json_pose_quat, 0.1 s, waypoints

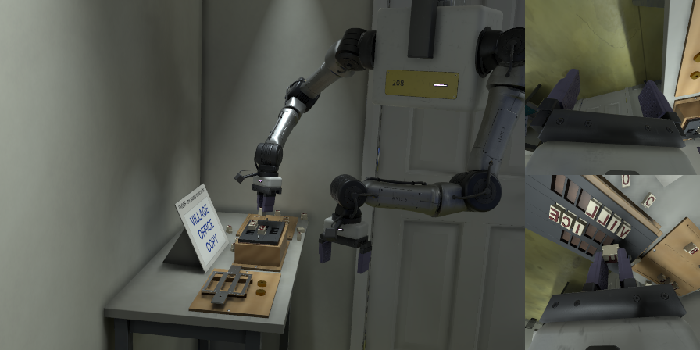R 158 -467 136, 10 2 -100, -28 -96 -5, 19. L 449 -1 138, 0 0 -100, 0 -100 0, 94. Base. Camera 1644 666 612, -78 -60 -19, -62 79 3
{"right": {"position": [0.158, -0.467, 0.136], "rotation": [0.018, -0.988, 0.145, -0.046], "gripper": 0.019}, "left": {"position": [0.449, -0.001, 0.138], "rotation": [0.000, -1.000, 0.000, 0.000], "gripper": 0.094}, "base": [0.000, 0.000, 0.000]}

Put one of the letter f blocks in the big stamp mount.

{"right": {"position": [0.185, -0.452, 0.136], "rotation": [0.045, -0.976, -0.206, -0.050], "gripper": 0.000}, "left": {"position": [0.449, -0.002, 0.139]}}
